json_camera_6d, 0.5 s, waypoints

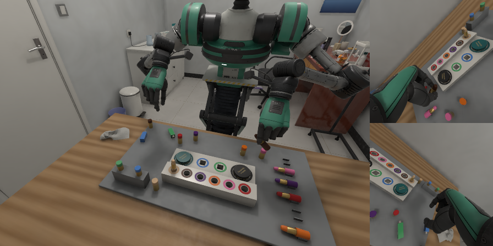R -94 -68 642, 0 81 59, -31 56 -77, 18, tips 15 24 124, 15 70 125, 6 43 75, -10 40 66, -21 39 59. L 245 51 544, 4 76 65, 45 -59 67, 4, tips 15 -33 124, 16 -58 126, 6 -45 63, -10 -42 56, -22 -42 51. Base. Camera 1292, 0 -81 -59
{"right": {"position": [-0.094, -0.068, 0.642], "rotation": [0.951, 0.180, -0.252, -0.310, 0.560, -0.769], "gripper": 0.018, "thumb": [0.015, 0.024, 0.124], "index": [0.015, 0.070, 0.125], "middle": [0.006, 0.043, 0.075], "ring": [-0.010, 0.040, 0.066], "little": [-0.021, 0.039, 0.059]}, "left": {"position": [0.245, 0.051, 0.544], "rotation": [-0.892, -0.262, 0.369, 0.450, -0.592, 0.668], "gripper": 0.004, "thumb": [0.015, -0.033, 0.124], "index": [0.016, -0.058, 0.126], "middle": [0.006, -0.045, 0.063], "ring": [-0.010, -0.042, 0.056], "little": [-0.022, -0.042, 0.051]}, "base": [0.000, 0.000, 0.000]}

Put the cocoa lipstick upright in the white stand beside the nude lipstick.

{"right": {"position": [-0.095, -0.068, 0.642], "rotation": [0.951, 0.180, -0.253, -0.310, 0.560, -0.768], "gripper": 0.018, "thumb": [0.015, 0.024, 0.124], "index": [0.015, 0.070, 0.125], "middle": [0.006, 0.043, 0.075], "ring": [-0.010, 0.040, 0.067], "little": [-0.021, 0.039, 0.059]}, "left": {"position": [0.069, 0.083, 0.509], "rotation": [-0.694, -0.719, 0.039, 0.575, -0.521, 0.630], "gripper": 0.000, "thumb": [0.016, -0.045, 0.121], "index": [0.018, -0.047, 0.122], "middle": [0.006, -0.045, 0.063], "ring": [-0.010, -0.042, 0.056], "little": [-0.022, -0.042, 0.050]}, "base": [0.000, 0.000, 0.000]}
